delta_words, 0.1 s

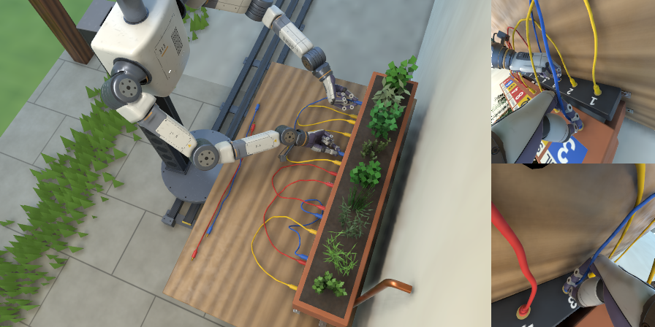R 208 1382 683, 86 14 -48, 29 65 70, 0, tips 13 44 123, 23 46 124, 7 61 127, -10 43 56, -22 42 51. L 284 1284 854, 94 16 -30, 33 -55 77, 0, tips 13 -43 123, 23 -46 124, 7 -61 127, -10 -43 56, -22 -42 51. Base. Camera 1422, -9 90 42, 99 10 0

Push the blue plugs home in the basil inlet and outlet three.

R right 1 up 1 near 5 tipaway 0t505518492i497493496m499483492r500500500l501499500 L right 2 up 2 away 1 tipaway 0 open 1t505480491i498506497m498519492r500500500l500500500 B500500500
